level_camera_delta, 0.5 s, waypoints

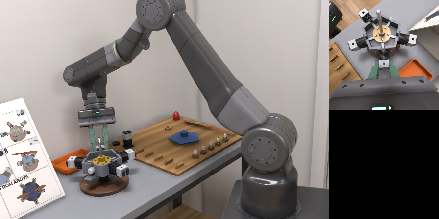R -229 530 1184, 9 89 -46, -98 0 -19, 25. Base. Camera 1424, -2 33 94, 100 6 0

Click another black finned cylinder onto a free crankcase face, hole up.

R500501502500500500512 B500500500
